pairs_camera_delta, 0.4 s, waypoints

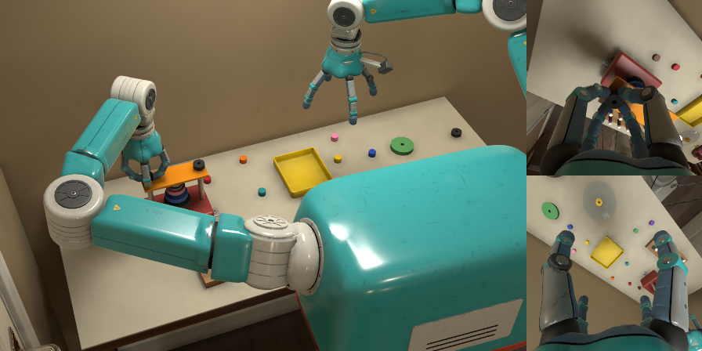R 158 -161 1461, 0 71 71, -96 20 -19, 126, tips 0 -73 123, 72 0 123, 0 72 123, -72 0 123. L -243 1 1489, 1 70 71, -17 -70 69, 19, tips 0 16 122, 16 0 122, 0 -16 122, -16 0 122. Base. Camera 1230, 0 -70 -71

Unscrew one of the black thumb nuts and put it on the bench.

R: position x=+0 y=+0 z=-1 rotation rx=+0.1 ry=+0.0 rz=+0.0 | L: position x=+0 y=-1 z=-1 rotation rx=-0.3 ry=-38.1 rz=-38.5 grip=-15 thumb thumb_x=+0 thumb_y=-13 thumb_z=-7 index index_x=-20 index_y=+0 index_z=-11 middle middle_x=+0 middle_y=+19 middle_z=-11 ring ring_x=+20 ring_y=+0 ring_z=-11 | base forward=+0 left=+0 turn_left=+0.0
